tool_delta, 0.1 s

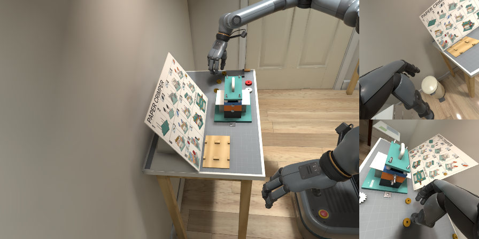R 95 713 1058, 0 100 -2, -66 -2 -76, 34, tips 17 22 124, 26 72 125, 6 72 125, -13 41 66. L 199 611 333, 0 100 0, 100 0 -9, 96, tips 17 13 122, 29 -106 123, 6 -107 125, -18 -107 121. Base. Camera 1609, -9 69 72, 99 14 0

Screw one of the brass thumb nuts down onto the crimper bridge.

R489487536501500484499t500500500i500500500m500500500r500500499 L500500500 B500500500
